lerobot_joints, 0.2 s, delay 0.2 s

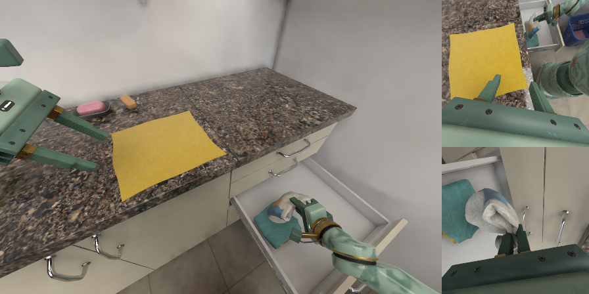R joints -5 54 -25 134 0 -55 -27, 450 -260 232, 82 12 -56, 51 29 81, 9. L joints 86 77 -37 132 147 -101 6, 416 238 544, 20 -51 -83, -98 -16 -14, 60. Torso joints 169. Base. Head 0 46. Camera 228 0 743, 70 0 -72, 0 -100 0
{"right_j1.pos": -4.8, "right_j2.pos": 54.3, "right_j3.pos": -24.6, "right_j4.pos": 134.4, "right_j5.pos": 0.3, "right_j6.pos": -54.6, "right_j7.pos": -27.3, "right_grip.pos": 8, "left_j1.pos": 86.5, "left_j2.pos": 77.5, "left_j3.pos": -37.2, "left_j4.pos": 132.0, "left_j5.pos": 147.0, "left_j6.pos": -100.9, "left_j7.pos": 6.3, "left_grip.pos": 55, "t1.pos": 168.7, "forward.pos": 0.0, "left.pos": 0.0, "turn_left.pos": 0.0, "pan.pos": 0.1, "tilt.pos": 45.8}

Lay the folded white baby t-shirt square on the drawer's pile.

{"right_j1.pos": -2.9, "right_j2.pos": 53.6, "right_j3.pos": -26.1, "right_j4.pos": 133.3, "right_j5.pos": 1.3, "right_j6.pos": -54.8, "right_j7.pos": -28.5, "right_grip.pos": 5, "left_j1.pos": 86.5, "left_j2.pos": 77.4, "left_j3.pos": -37.2, "left_j4.pos": 132.0, "left_j5.pos": 147.0, "left_j6.pos": -100.9, "left_j7.pos": 6.4, "left_grip.pos": 55, "t1.pos": 168.7, "forward.pos": -0.1, "left.pos": 0.0, "turn_left.pos": 0.0, "pan.pos": 0.0, "tilt.pos": 45.8}
